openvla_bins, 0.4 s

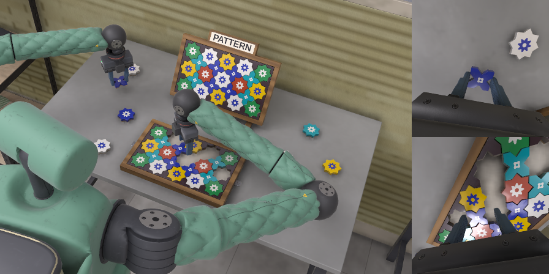R -70 26 1722, -4 65 76, 37 72 -59, 60. L -334 -220 1915, -4 65 76, 91 -29 30, 45. Base. Camera 1384, 4 -65 -76

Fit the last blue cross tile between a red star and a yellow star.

199 130 119 129 116 115 168 171 157 91 128 129 130 83 128 128 128
